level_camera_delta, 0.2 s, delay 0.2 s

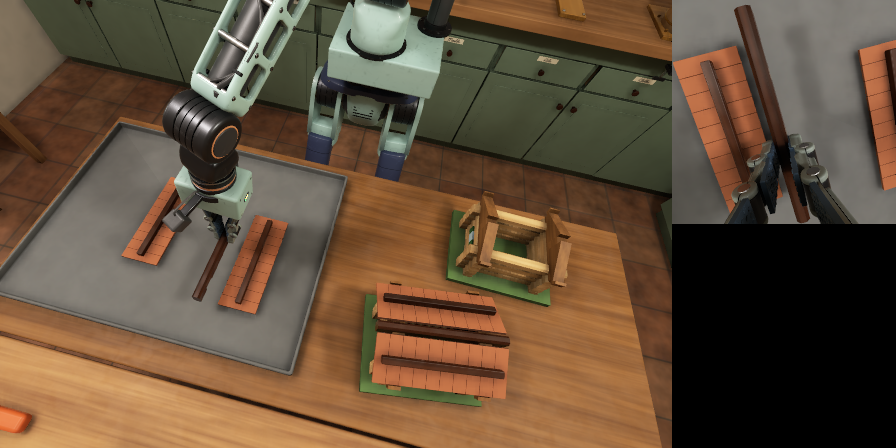R -169 581 304, -12 99 2, -96 -12 23, 13. Base. Camera 671, 7 87 49, 100 -8 0

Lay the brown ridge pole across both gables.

R545397501500479501487
